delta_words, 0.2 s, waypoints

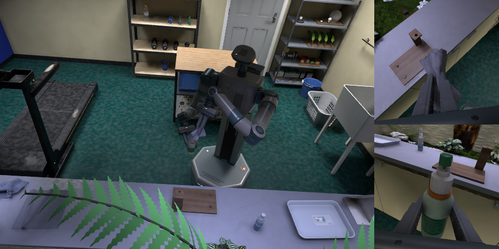R 132 1310 1276, 32 38 -87, -94 0 -34, 52. L 141 1014 1124, -30 86 -42, -80 1 60, 11. Base. Camera 1388, 5 65 76, 100 -7 0

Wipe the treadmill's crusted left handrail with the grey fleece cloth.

R up 1 away 1 tipaway 0 close 10 L away 1 tipaway 0 close 5 B496467428
